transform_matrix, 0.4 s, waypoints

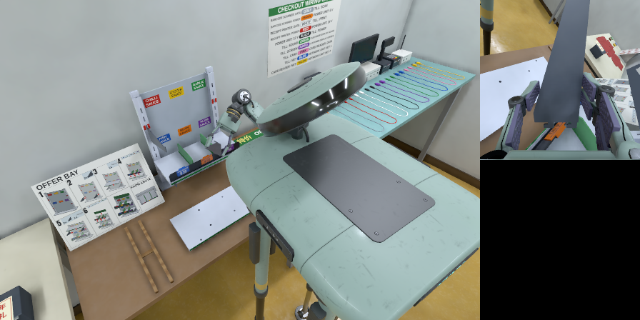R 564 54 285, -41 76 -50, 51 65 57, 62. Base. Camera -247 383 983, 66 -35 -66, -51 -86 -5
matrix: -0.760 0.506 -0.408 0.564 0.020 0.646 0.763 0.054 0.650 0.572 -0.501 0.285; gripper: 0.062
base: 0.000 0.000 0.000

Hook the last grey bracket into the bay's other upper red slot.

matrix: -0.945 0.261 -0.198 0.649 -0.115 0.301 0.947 -0.031 0.306 0.917 -0.254 0.309; gripper: 0.051
